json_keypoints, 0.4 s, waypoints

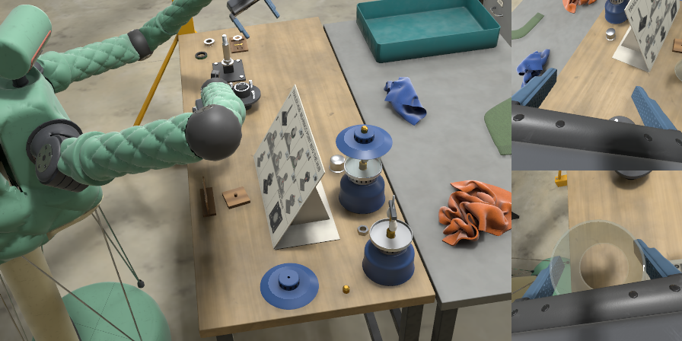R 568 -115 188, 17 59 -79, 96 -28 0, 102. L 837 29 351, 19 -72 -66, -95 3 -31, 110. Camera -62 -1667 1388, 33 68 -65, 86 -50 -8
{"right": {"points": [547.8, -185.4, 283.6, 509.3, -97.9, 188.8, 626.4, -132.0, 188.2]}, "left": {"points": [814.4, 116.1, 430.4, 775.5, 31.3, 330.8, 899.2, 27.3, 370.7]}}

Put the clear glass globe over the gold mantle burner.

{"right": {"points": [553.3, -271.5, 393.4, 547.6, -177.5, 298.5, 643.4, -246.0, 298.0]}, "left": {"points": [814.2, 116.0, 430.5, 775.5, 31.1, 331.0, 899.1, 27.3, 371.0]}}
